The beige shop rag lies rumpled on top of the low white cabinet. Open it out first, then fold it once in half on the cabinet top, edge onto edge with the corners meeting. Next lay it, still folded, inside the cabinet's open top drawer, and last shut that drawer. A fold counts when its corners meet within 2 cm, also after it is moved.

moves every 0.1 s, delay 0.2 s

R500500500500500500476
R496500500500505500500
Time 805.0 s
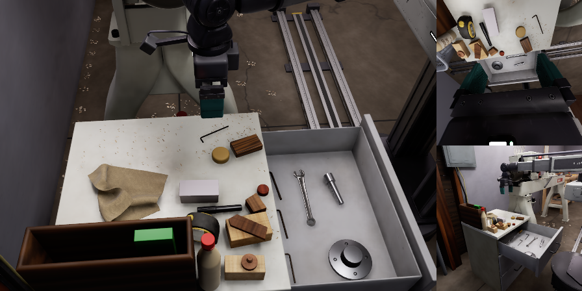C551 R497630384500600500493500600094e520581394

R489500499500512500500
R484500499500518500500
R483500499500520500500
R483500499500520500500
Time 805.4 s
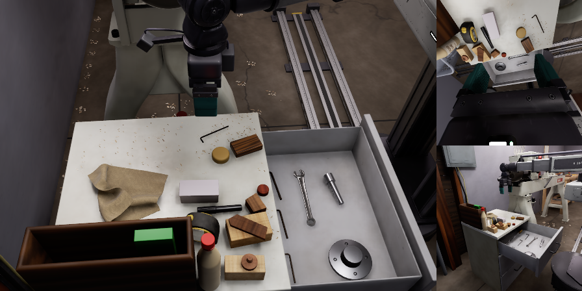C551 R494630384500600500503500600082e518581394

R483500499500520500500
R482500499500520500500
R483500499500520500500
R483500499500520500500
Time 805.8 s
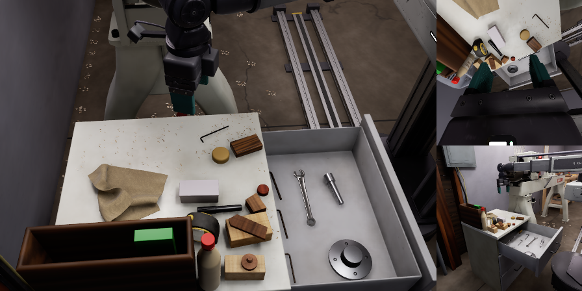C551 R488630384500600500531500595070e511581393

R483500499500520500500
R482500499500520501500
R483500499500520501500
R483500499500520500500
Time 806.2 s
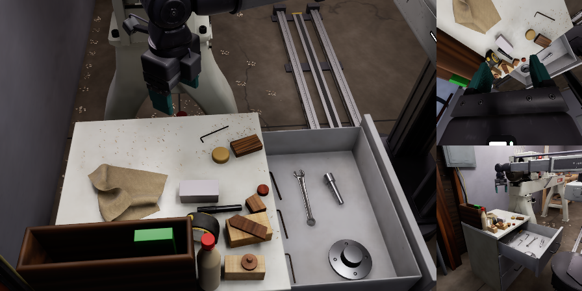C551 R481630383501600500556500583070e504581393

R483500499500520500500
R482500499500520500500
R483500500500520500500
R483500500500520500500
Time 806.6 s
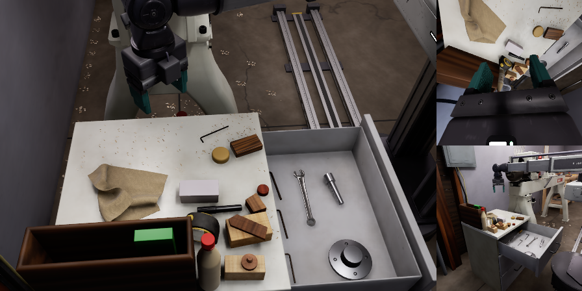C551 R474630383500600500576500564070e498581392

R483500499500520500500
R483500499500520500500
R483500499500520500500
R483500499500520501500
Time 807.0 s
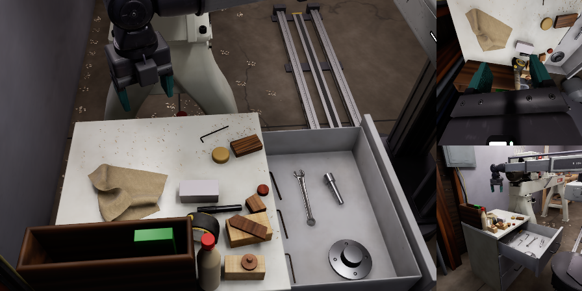C551 R467630383501600500591499541070e491581392

R483500499500520501500
R483500499500520500500
R482500499500520500500
R482500499500520500500
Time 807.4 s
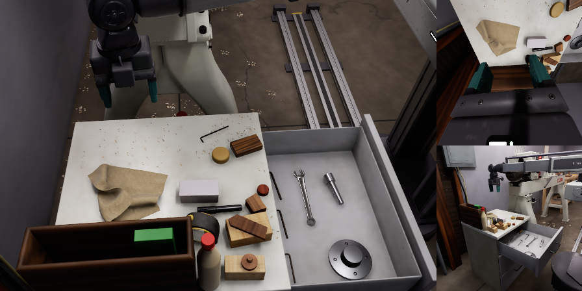C551 R460630382500600500599500514070e485581391

R483500499500520500500
R487500499500515500500
hold
hold
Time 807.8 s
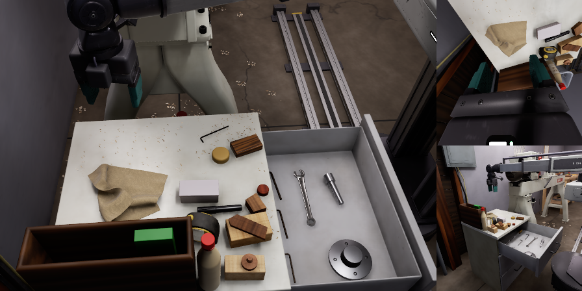C551 R453630382501600500599500486070e478581390

hold
hold
R500503500e501503501
R500509500e500509501
R500515500e500515501
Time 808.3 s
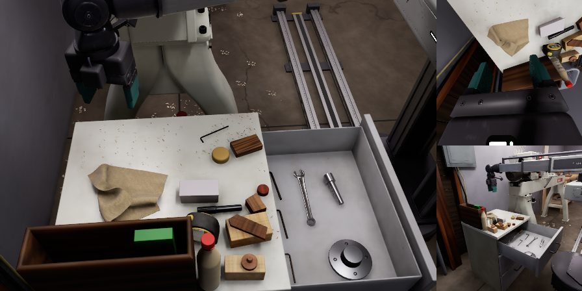C551 R453630382500600500599500483070e476581390

R500521500e500520501
R500526500e500523500
R500531500e500525500
R500531500e500525500
